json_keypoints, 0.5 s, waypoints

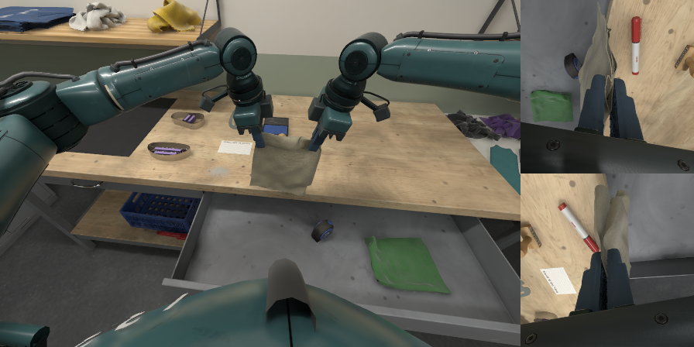R 527 -80 867, 13 20 -97, -99 -1 -13, 3. L 527 49 869, 13 -20 -97, 99 -1 14, 7. Base. Head 6 46. Camera 110 9 1185, 69 7 -72, 10 -100 0
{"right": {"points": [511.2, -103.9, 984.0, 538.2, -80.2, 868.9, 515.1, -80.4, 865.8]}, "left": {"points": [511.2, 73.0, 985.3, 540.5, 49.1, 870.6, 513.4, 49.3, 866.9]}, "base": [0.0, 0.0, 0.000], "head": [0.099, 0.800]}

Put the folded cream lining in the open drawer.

{"right": {"points": [511.2, -104.7, 983.9, 536.5, -80.8, 868.7, 516.7, -81.1, 866.0]}, "left": {"points": [510.9, 72.2, 985.4, 540.0, 48.5, 870.7, 513.9, 48.7, 867.1]}, "base": [0.0, 43.7, 0.000], "head": [0.098, 0.798]}
